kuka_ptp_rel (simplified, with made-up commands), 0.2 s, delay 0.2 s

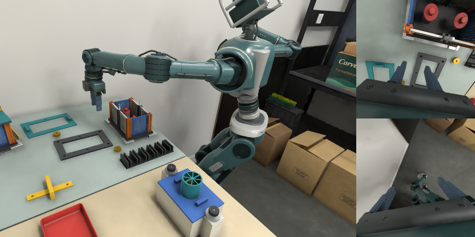R joints 89 143 -67 137 -73 104 -104, 101 -469 217, 0 0 -100, -98 -18 0, 110. L joints 102 55 -110 68 -80 84 71, 534 433 128, 0 0 -100, -86 51 0, 46. Torso joints 378. Base. Camera -97 1149 613, 29 -82 -49, -91 -39 11

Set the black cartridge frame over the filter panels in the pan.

L: PTP_REL {A1 -4.27, A2 -2.58, A3 0.79, A4 -9.90, A5 1.46, A6 -1.63, A7 -7.69}
